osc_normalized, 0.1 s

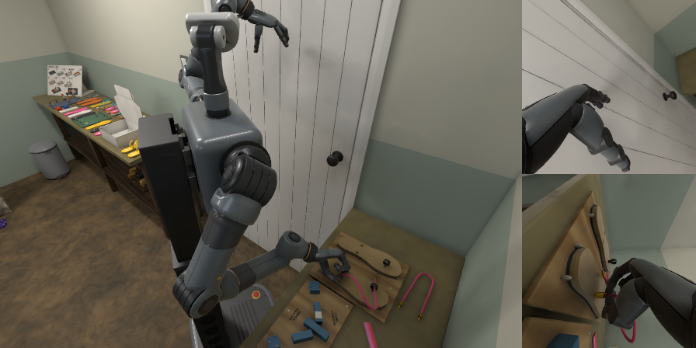R 349 -265 43, 27 -72 -65, 96 18 19, 0, tips 17 37 108, 25 54 109, 6 44 68, -13 40 59. L 353 372 660, 27 19 -95, -91 37 -19, 96, tips 17 13 122, 29 -106 123, 6 -107 125, -18 -107 121. Base. Camera -68 -663 848, 27 77 -58, 94 -35 -3

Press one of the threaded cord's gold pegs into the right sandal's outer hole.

[0.002, 0.001, -0.013, -0.003, -0.003, 0.001, 1.00, 0.000, 0.000, 0.000, 0.000, 0.000, 0.000, 0.000, 0.000, -0.006, 0.000, 0.000, 0.000, 0.000, 0.000, 0.000, 0.000, 0.000, 0.000, -1.00, 0.000, 0.000, 0.000, 0.000, 0.000, 0.000, 0.000, 0.000, 0.000, 0.000, 0.000, 0.000, 0.000, 0.000, 0.000]
